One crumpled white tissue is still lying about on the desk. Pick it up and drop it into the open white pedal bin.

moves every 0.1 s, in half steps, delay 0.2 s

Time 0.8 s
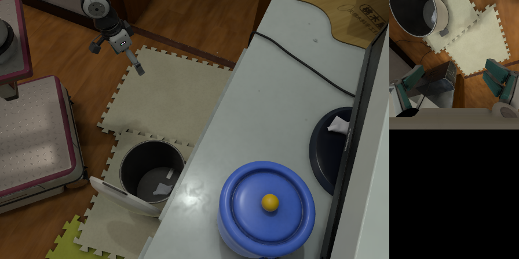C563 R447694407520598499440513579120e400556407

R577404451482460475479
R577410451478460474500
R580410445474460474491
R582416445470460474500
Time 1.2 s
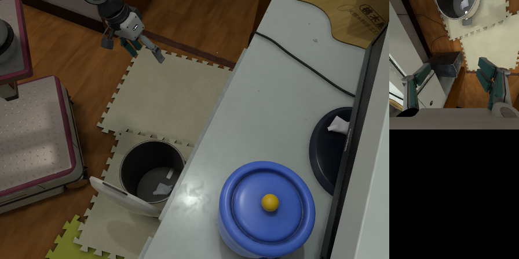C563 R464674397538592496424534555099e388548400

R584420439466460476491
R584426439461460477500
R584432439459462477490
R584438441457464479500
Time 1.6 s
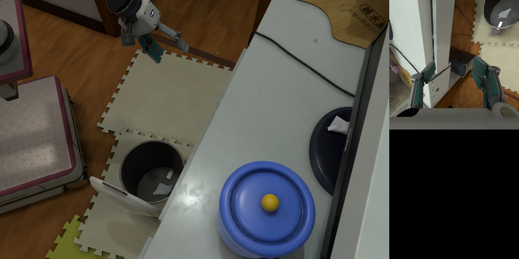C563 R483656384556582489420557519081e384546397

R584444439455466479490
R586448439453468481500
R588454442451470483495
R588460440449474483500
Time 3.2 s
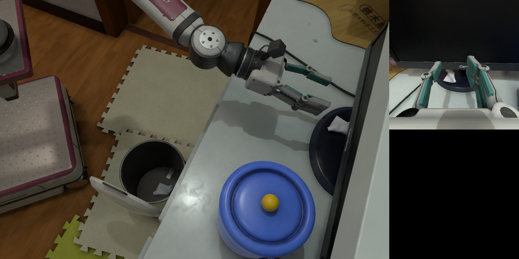C563 R561634335593518467467501406056e434605408

R510498497
hold
R498496502500500498500
hold
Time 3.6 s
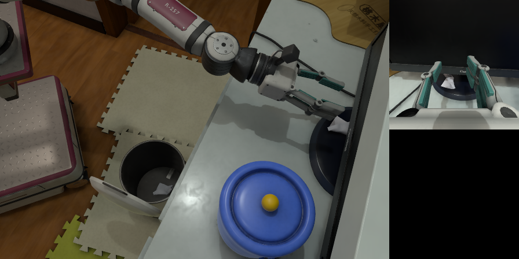C563 R566635334593516467467500406056e436612400

R498496500
R498496500
R498502500
R500514502e504520504
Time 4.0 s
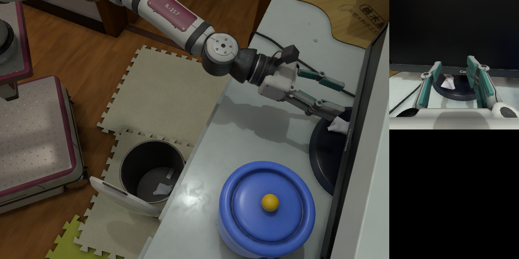C563 R566635333593516467467500406056e436612401

R500528502e507536511
R500542502e511550515
R498546500e511554515
R498546502e509550513
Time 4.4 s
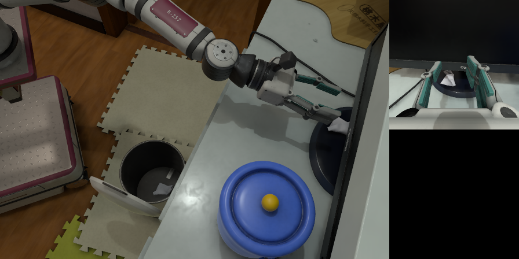C563 R566640334593516467467500406056e437617402

R498538500e505544510
R496536500e505544508
R496538500e505546508
R498530500e503542508
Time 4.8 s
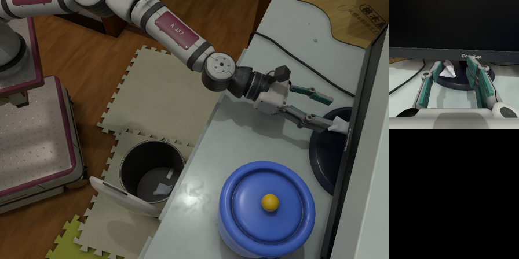C563 R566651334593516467467500406056e439627404

R498518502e502532504
Re500514504
R498496500
hold
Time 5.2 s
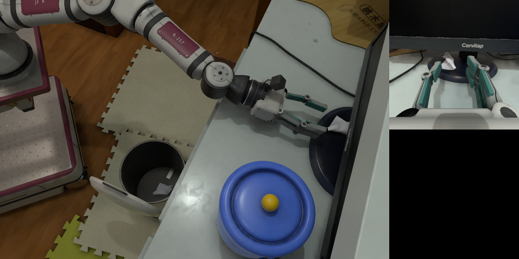C563 R566657334593516467467500406056e439636406

hold
hold
R500496500498500500496
R502498500492498503500
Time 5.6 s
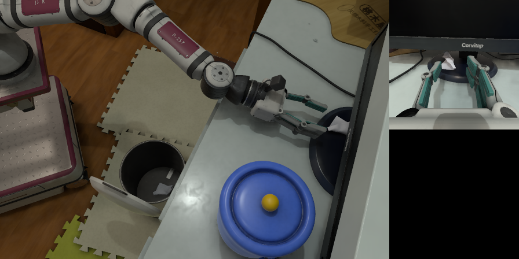C563 R566657333593516467467500406056e439636406

R506500498486498505492
R508498499484498505500
R506500498484498505496
R506500496484496505500
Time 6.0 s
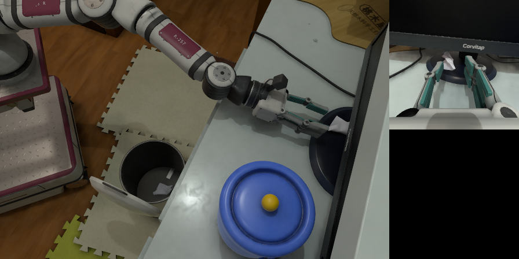C563 R567658333593516467468492406047e440637405

R506500496484496505496
R506500496484498505500
R508500499484498505496
R508498497484498505500
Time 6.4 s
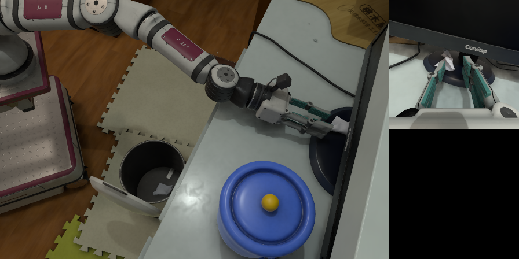C563 R569659332593516467471479407039e440641403

R506498496484498505496
R506500496484496507500
R506500498484496505496
R506498498484498505500
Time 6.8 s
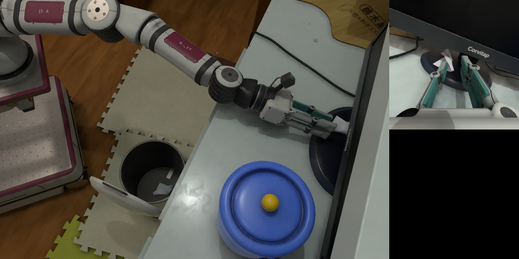C563 R571660332593516467473467410031e440644400

R508500499484498505496
R506498494484498505500
R506500498488498505500
R502498500494498502500
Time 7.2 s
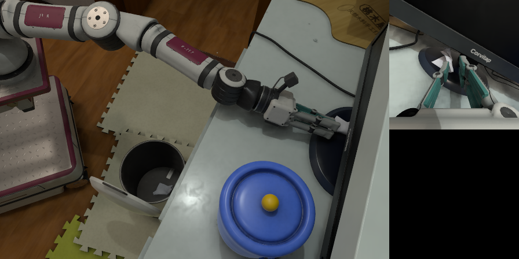C563 R573661331593516467477455414022e440646396

R500500500
R500500502
R500500500
R498500500
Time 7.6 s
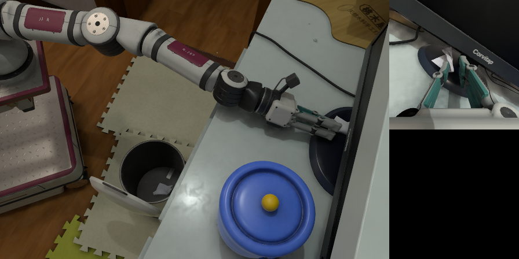C563 R574661331593516467478451416022e440648393

R498500500
R498502500
R498504500
R498494500
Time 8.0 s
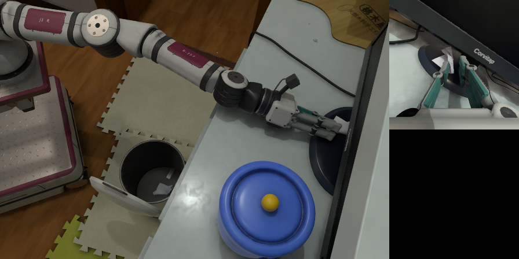C563 R574662331593515467478451416022e439649392

hold
hold
R496496500
hold
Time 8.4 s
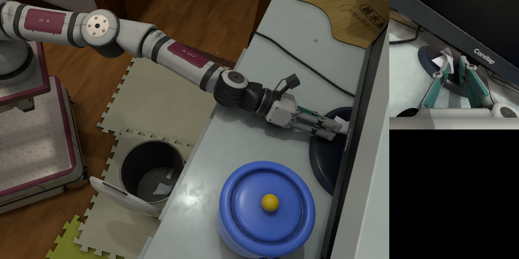C563 R574662331593516467478451416022e439649392

hold
R498496500500500500478
hold
hold
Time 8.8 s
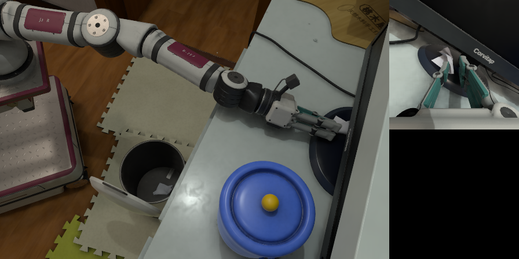C563 R574662331593516467478451416022e439649392

hold
hold
hold
R492494503
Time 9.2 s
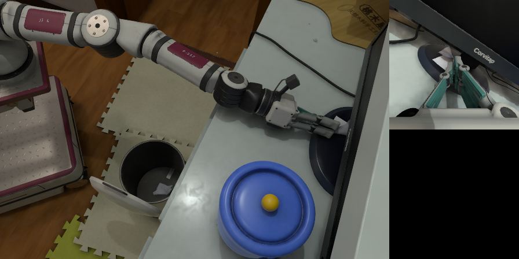C563 R574662331593516467478451416001e439649392

R480492507
R465486514500500502500
R451478517
R440460522502500506500
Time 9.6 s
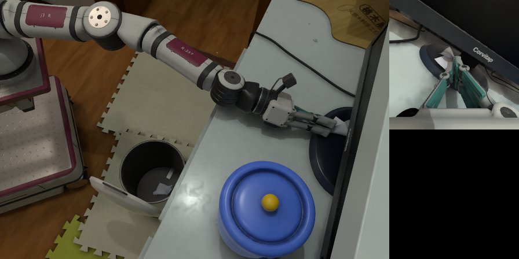C563 R572662331593516467479451415001e440648397

R432442524503502512500
R430430524507502516500
R432428526507500520500
R445440518507500516500
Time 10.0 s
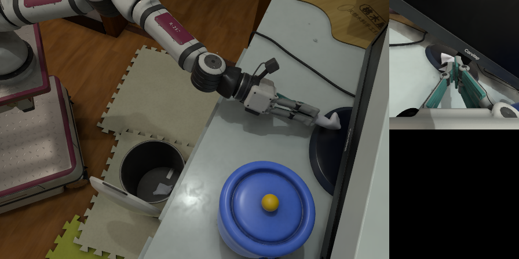C563 R558653336592522467481451415001e440636415

R459456513505500510500
R475476508502500506500
R490486505500500504500
hold
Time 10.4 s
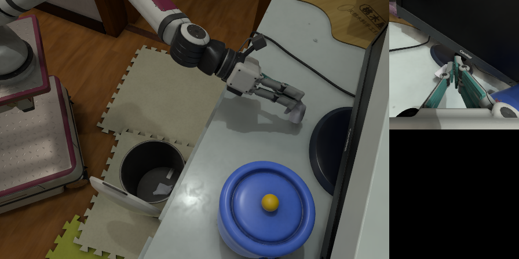C563 R548642340590532468486453413001e434618423

hold
hold
hold
hold
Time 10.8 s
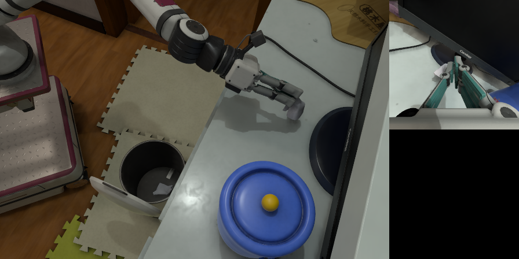C563 R548642340589533468486453413001e433617424

R496492500
R496490498
hold
R498496500
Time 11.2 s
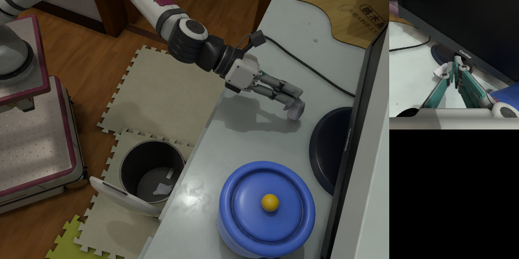C563 R547641340589533468486453413001e433617424

hold
hold
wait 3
R474492500502502500500
R448490499504506502500
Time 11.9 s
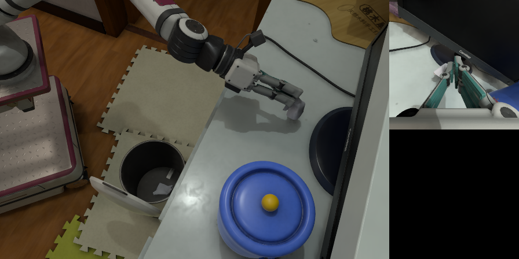C563 R547641340589533468486453413001e433616423

R420486499508510505500
R400488497509512509500
R390490499509512509500
R388494499511514509500e455448541
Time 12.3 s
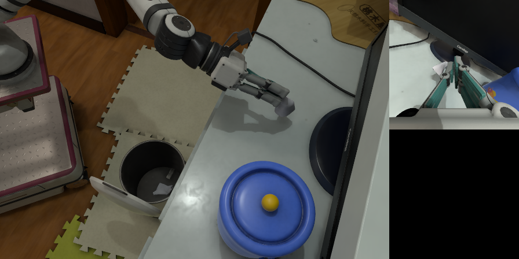C563 R537640340587535466483455412001e429611429

R386498499513514509500
R388502497513514511500
R388506497515516513500
R390514497515516513500
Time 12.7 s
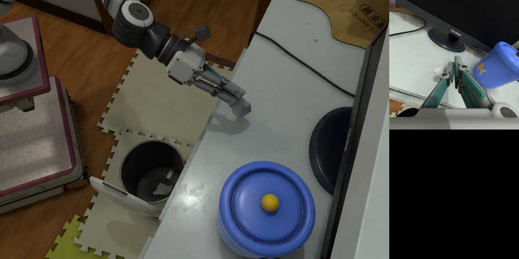C563 R514640340581543461477461411001e419599438

R390524497517516513500e457462515
R392536497519516513500
R400550497519518515500
R406562498521518515500
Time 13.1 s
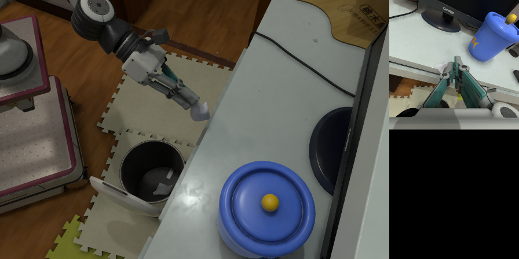C563 R493642339574552457471467410001e408588442

R420576501521516515500e500498494
R430584497521516513500e517510491
R444594498521514513500e529520484
R454598499519514513500e535526478
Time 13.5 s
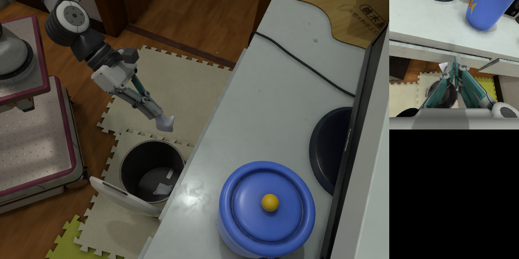C563 R470657339561567458462478410001e404585442

R464602500517512513500e544534477
R470602500517512511500e550542473
R478602501517510511500e554550471
R482606501515508511500e554556469
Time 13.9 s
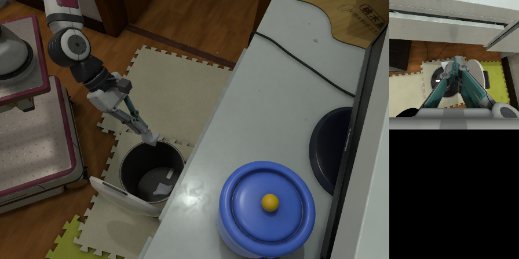C563 R460679339550578463454487412001e412590437

R486606501515508509500e552562467
R488604501516508507500e550566467
R492604501514506507500
R492606499512506507500
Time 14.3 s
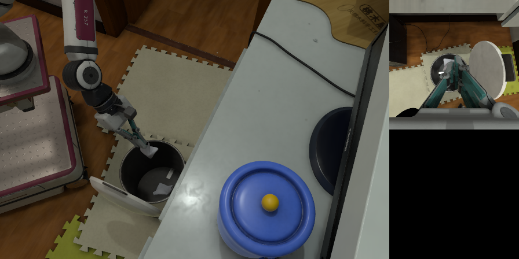C563 R456703339542585469449494414001e424602431

R494604500510504507500
R496604502508504505500e538584476
R498604502e535596486
R498600500
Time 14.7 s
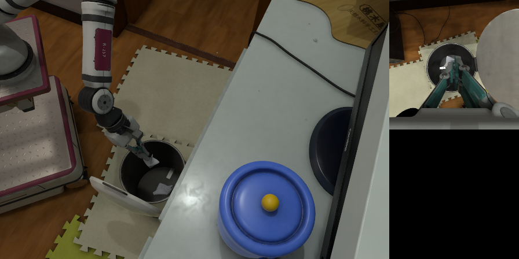C563 R455727339536590475446499416001e433618423

R498586500
R498566500
R498546500
R498532500
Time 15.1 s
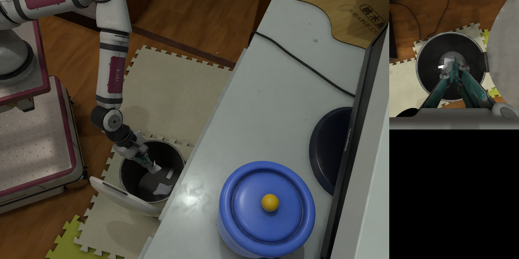C563 R455749339535591477445500417001e440637420

R498514502
R500502500
hold
hold
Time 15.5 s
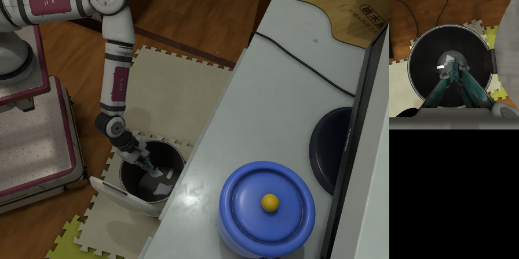C563 R455757339535591477445500417001e441644420

hold
hold
hold
R498496500500500500540
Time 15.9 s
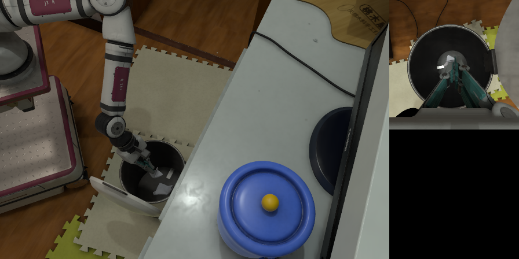C563 R455757339535591477445500417001e441645420

R498496500500500500540
R500496500500500500540
R500496500500500500528
hold
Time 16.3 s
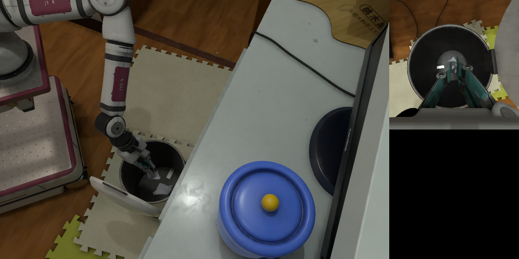C563 R455757339535591476445500417021e441645420

hold
R496488502500500500529
R489472507
R481448513500500500540
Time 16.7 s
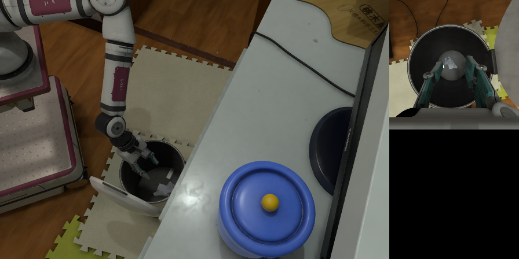C563 R455757339535591476445500417049e441644420

R471424518500500500527
R465410522500500500531e480428529
R462404524
R467412522
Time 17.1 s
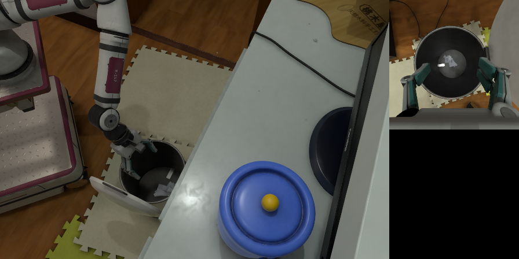C563 R451747342535591476445499417107e439635423

R473430518
R479452513
R490476505502500500500
hold
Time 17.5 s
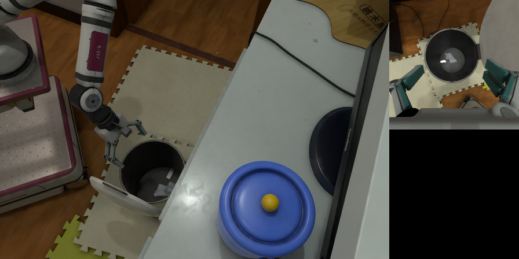C563 R444729346535590476445499417120e433619428

hold
hold
hold
hold
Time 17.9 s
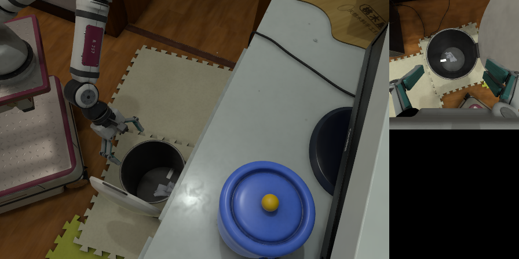C563 R443727347535591477445500417120e432616429

R500496500
hold
hold
hold
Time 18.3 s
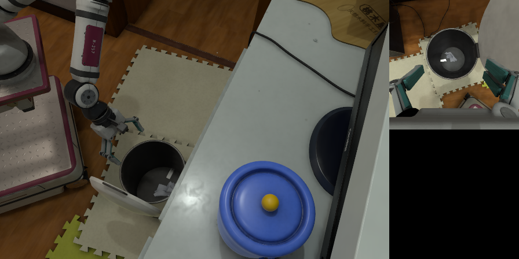C563 R443727347535591477445500417120e432616429

hold
hold
hold
hold
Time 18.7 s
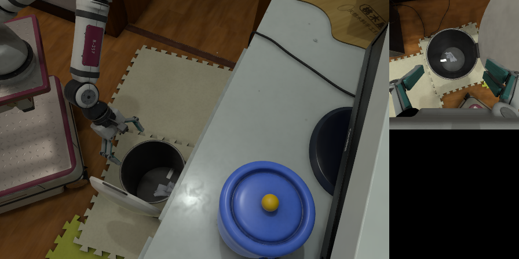C563 R443727347535591477445500417120e432616429

done
